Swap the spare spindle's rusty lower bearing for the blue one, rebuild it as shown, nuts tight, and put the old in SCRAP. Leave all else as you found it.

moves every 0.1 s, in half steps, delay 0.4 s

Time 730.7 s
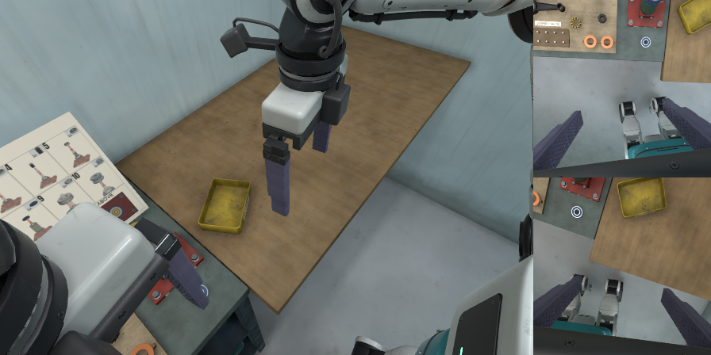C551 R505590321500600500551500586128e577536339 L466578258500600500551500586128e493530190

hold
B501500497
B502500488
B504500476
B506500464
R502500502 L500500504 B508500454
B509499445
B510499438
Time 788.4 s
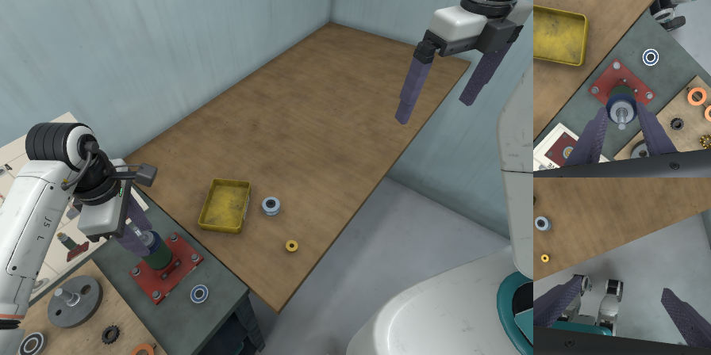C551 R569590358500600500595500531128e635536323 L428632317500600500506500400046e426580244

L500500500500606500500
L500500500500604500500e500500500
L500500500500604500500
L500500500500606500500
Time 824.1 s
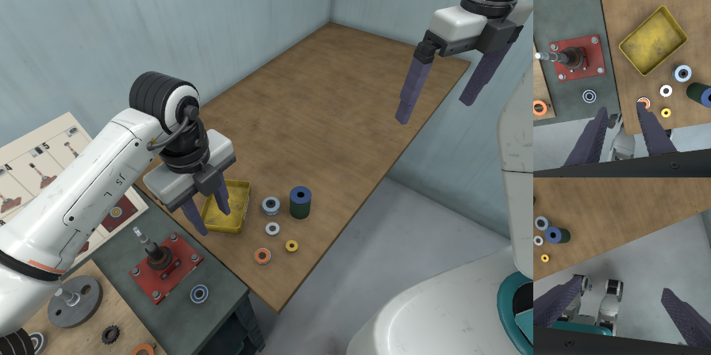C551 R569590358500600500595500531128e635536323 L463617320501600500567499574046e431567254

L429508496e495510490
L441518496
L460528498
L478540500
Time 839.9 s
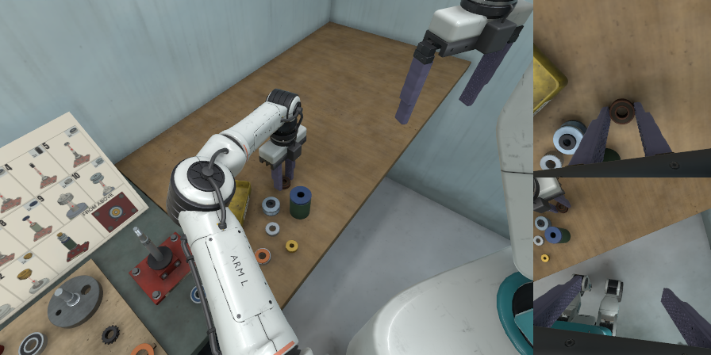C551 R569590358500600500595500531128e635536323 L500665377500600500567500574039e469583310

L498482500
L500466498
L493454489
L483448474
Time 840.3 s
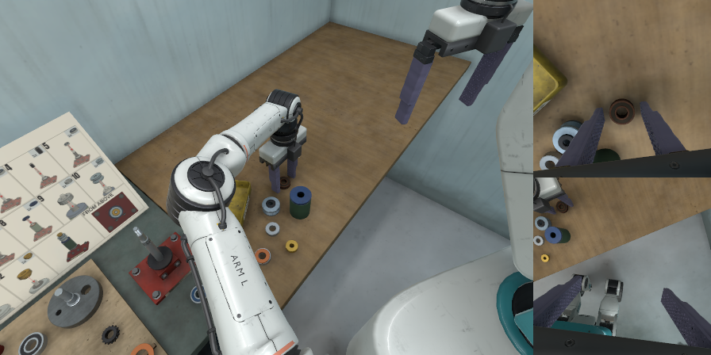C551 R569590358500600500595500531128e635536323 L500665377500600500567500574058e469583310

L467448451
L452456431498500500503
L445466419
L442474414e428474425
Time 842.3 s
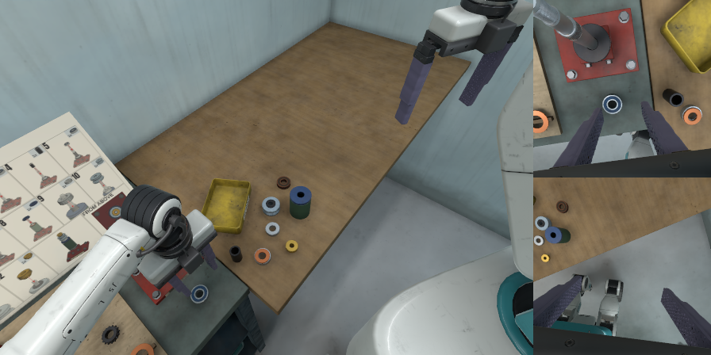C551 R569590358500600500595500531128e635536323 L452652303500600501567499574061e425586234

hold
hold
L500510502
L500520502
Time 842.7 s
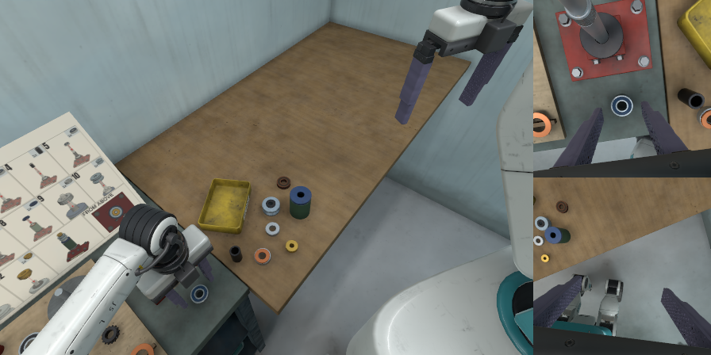C551 R569590358500600500595500531128e635536323 L450657300500600500567500574061e425591229

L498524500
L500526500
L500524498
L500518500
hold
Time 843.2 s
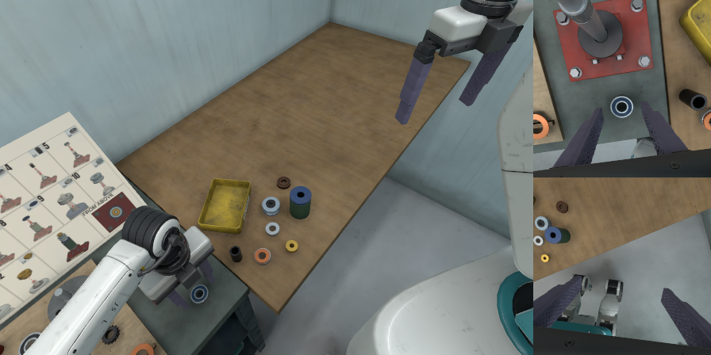C551 R569590358500600500595500531128e635536323 L450660300500600500567500574061e425591230

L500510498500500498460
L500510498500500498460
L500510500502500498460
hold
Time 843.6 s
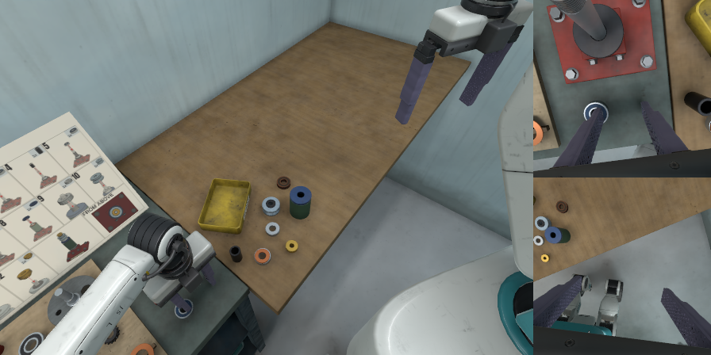C551 R570590358500600500595500531128e635536323 L450663300499600500567500574061e425591230

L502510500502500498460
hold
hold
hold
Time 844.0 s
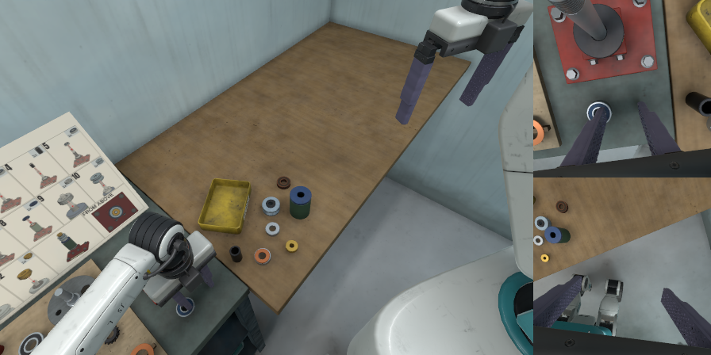C551 R570590357500600500595500531128e635536323 L450663300499600500567501574040e425591230

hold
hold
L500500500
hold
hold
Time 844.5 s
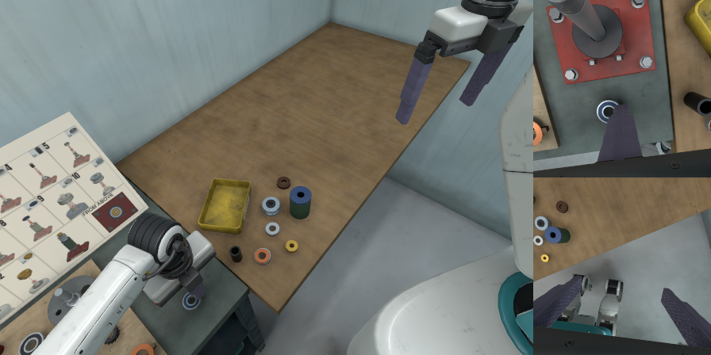C551 R570590358500600500595500531128e635536323 L450663301500600500567500574000e425592230

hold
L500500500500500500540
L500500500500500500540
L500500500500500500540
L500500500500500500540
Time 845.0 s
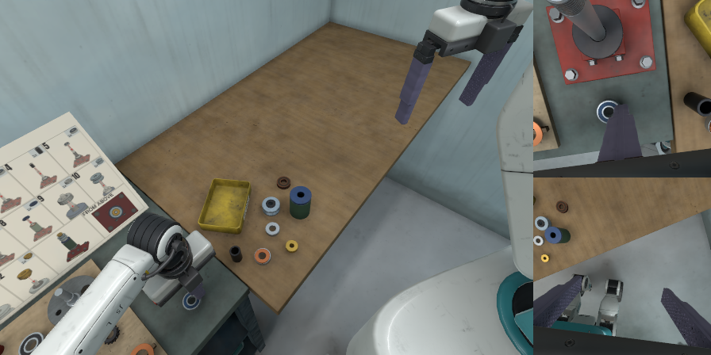C551 R569590358500600500595500531128e635536323 L450663301500600500567500574000e425592230

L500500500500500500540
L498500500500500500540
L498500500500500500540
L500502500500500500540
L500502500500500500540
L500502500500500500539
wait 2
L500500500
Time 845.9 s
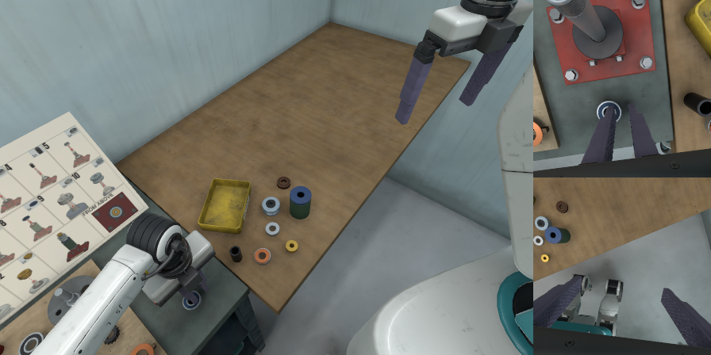C551 R569590358500600500595500531128e635536323 L450663301500600500567500574032e425592230

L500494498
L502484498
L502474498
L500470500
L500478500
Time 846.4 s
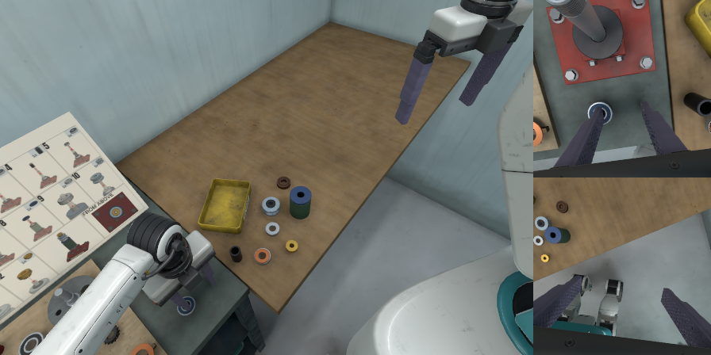C551 R569590358500600500595500531128e635536323 L450663301500600500567500574060e425592230

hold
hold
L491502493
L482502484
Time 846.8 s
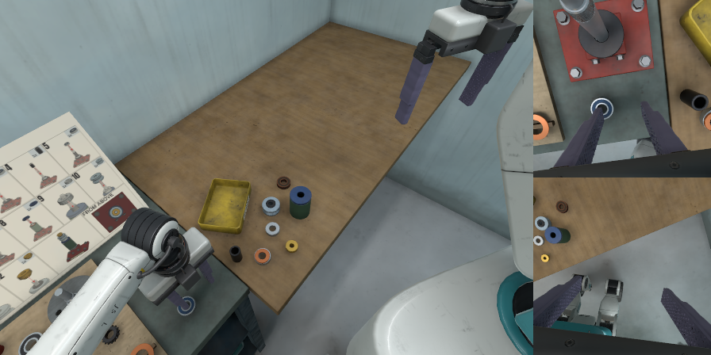C551 R569590358500600500595500531128e635536323 L450658300500600501567500574060e425591229

L475506477
L473514473
L480522480
L489528491
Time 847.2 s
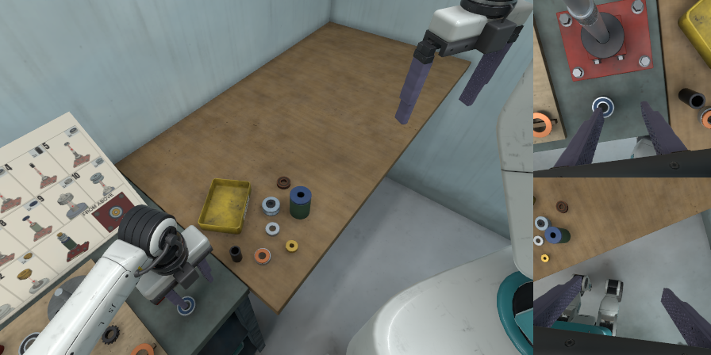C551 R569590358500600500595500531128e635536323 L450657300500600500567500574060e425592228

L496526498
L498520498
L500512500
hold
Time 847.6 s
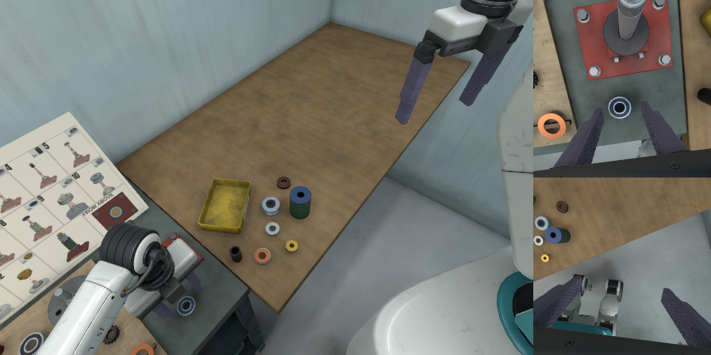C551 R569590358500600500595500531128e635536323 L444660295500600501567499574060e426596221

hold
L500498500500500500460
L500500500500500500460
L500500500500500500460
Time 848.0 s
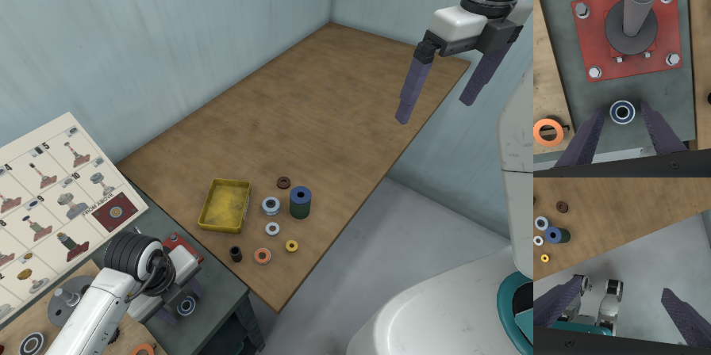C551 R569590358500600500595500531128e635536323 L444665294500600500567500574060e426597221

L500500500498500500460
L500500500500500500461
hold
hold
hold
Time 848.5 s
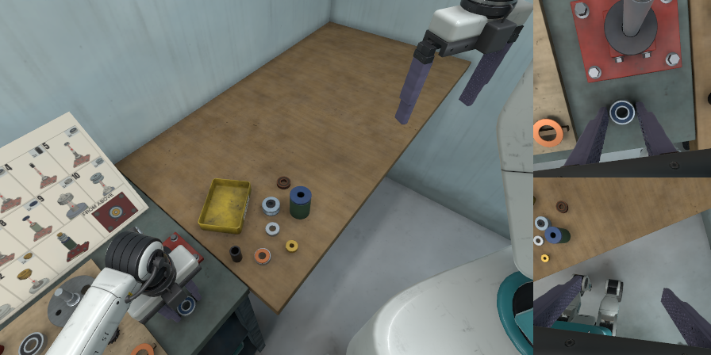C551 R569590358500600500595500531128e635536323 L444665294500600500567500574039e426597221

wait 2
L500482500
L500462500
L500438502
L498418504
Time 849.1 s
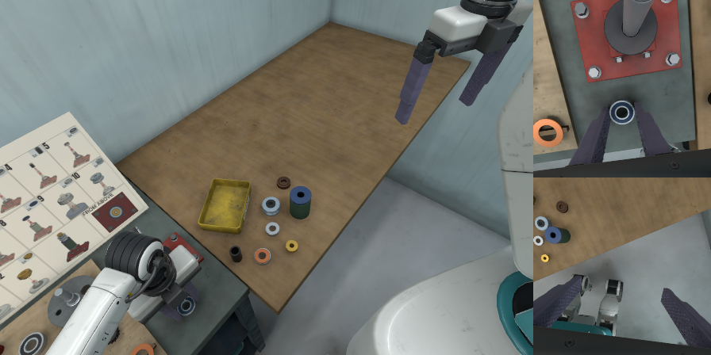C551 R569590358500600500595500531128e635536323 L444665294500600500567500574039e426597221

L495404507
L493400511498500500500
L488400517
L483402526e498450538
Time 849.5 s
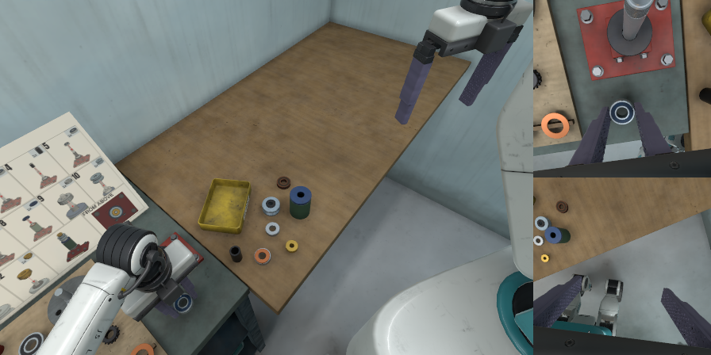C551 R569590358500600500595500531128e635536323 L444657294500600501567499574039e426596221

L478408535
L470416543
L467434548
L465452550
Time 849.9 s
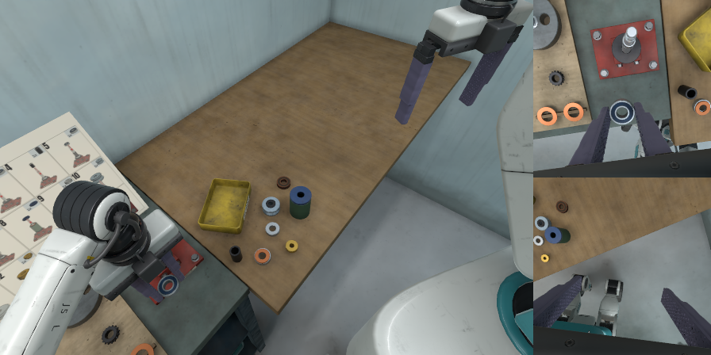C551 R569590358500600500595500531128e635536323 L442635297500600500567500574039e425590227

L465470552
L467486550
L474504537e507484525
L482514524
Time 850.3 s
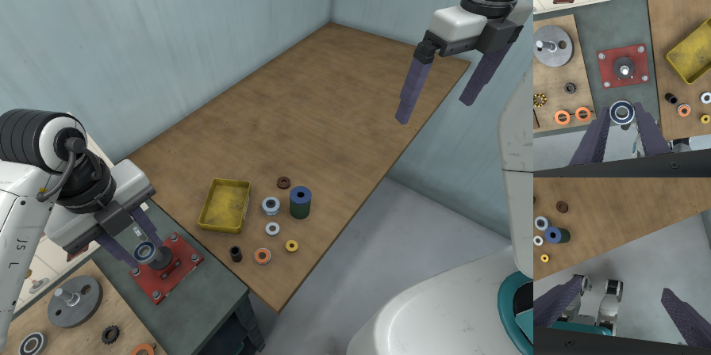C551 R569590358500600500595500531128e635536323 L436616306501600500567500574039e426578238

L491510511
hold
hold
hold
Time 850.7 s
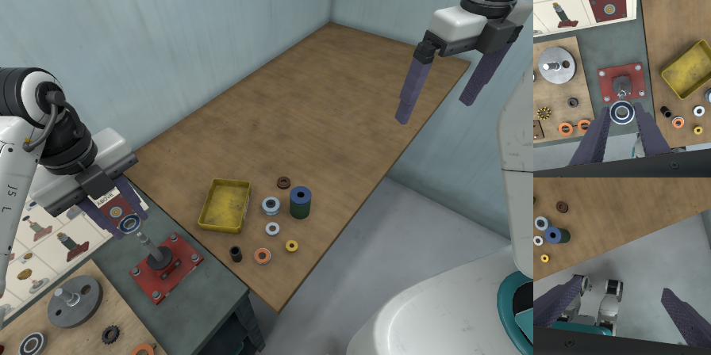C551 R569591358500600500595500531128e635536323 L429613316501600499567500574039e428573247

L500512500
L500526500
L500538500
L500542500
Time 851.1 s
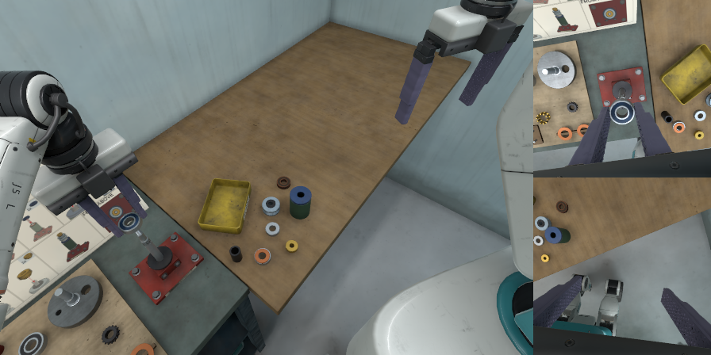C551 R569590358500600500595500531128e635536323 L428614317500600500567500574039e428573247

L500542500
L500542500
L500542500
L500542500
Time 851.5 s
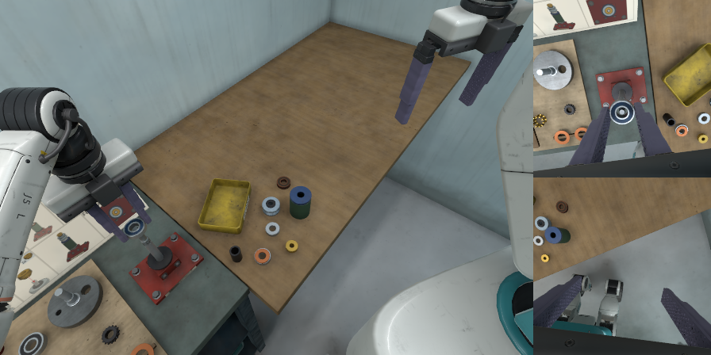C551 R569590358500600500595500531128e635536323 L428620317500600500567500574039e427575246

L500546500
L500550500
L500556500e497512492
L500560500e497512494
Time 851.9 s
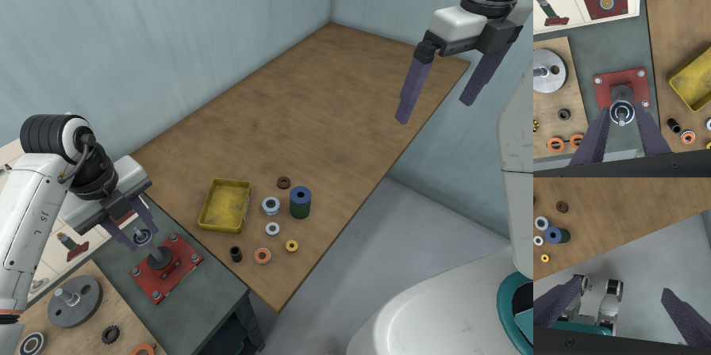C551 R569590358500600500595500531128e635536323 L428630317500600500567500574039e426579245

L498552500e497514494
L498542500e498512496
L500530500e500504496
L500520500e500502500
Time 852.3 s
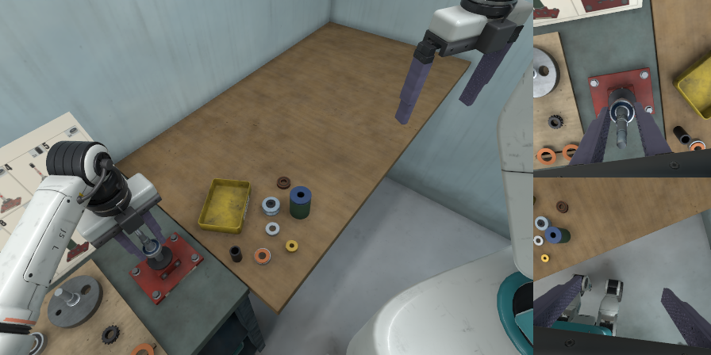C551 R569590358500600500595500531128e635536323 L428642317500600500567500574039e425582243

hold
L500504500
hold
hold
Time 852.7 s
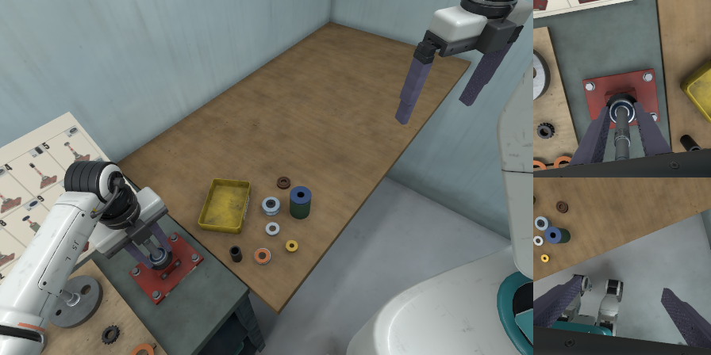C551 R569591358500600500595500531128e635536323 L428651317500600500567500574039e425584242

L500500500500500500500
hold
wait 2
L500500500500500500519
hold
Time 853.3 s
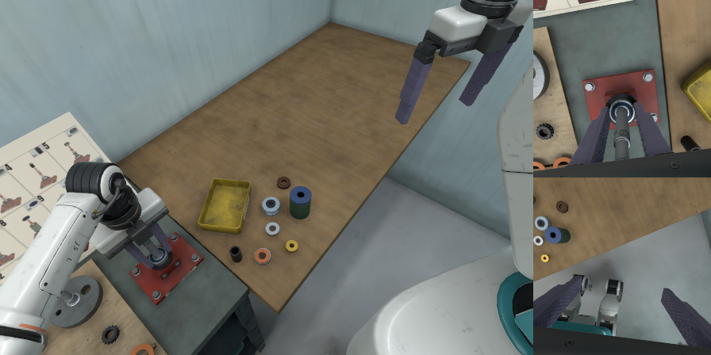C551 R569590358500600500595500531128e635536323 L428651317500600500567500574039e425585242

hold
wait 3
L500496500
L500480500
L500458502
